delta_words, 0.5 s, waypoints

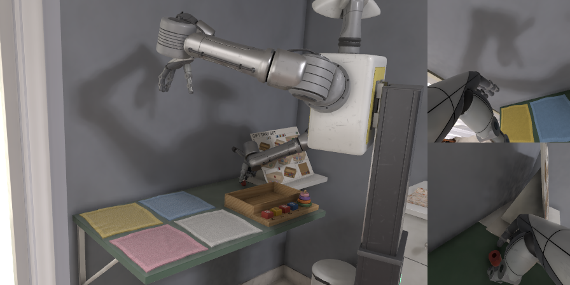R 184 630 1993, -29 94 19, 55 0 84, 27, tips 14 20 134, 17 80 135, 6 47 80, -11 43 72. L -129 141 1545, 0 100 0, 87 0 -49, 104, tips 9 10 133, 25 -112 135, 6 -113 135, -11 -113 131. Base. Camera 669, 1 22 98, 100 -4 0

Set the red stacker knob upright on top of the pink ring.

R right 1 down 15 away 1 tipaway 0 close 4t500503500i499499500m501500500r501500500 L right 0 tipaway 0 B500500500
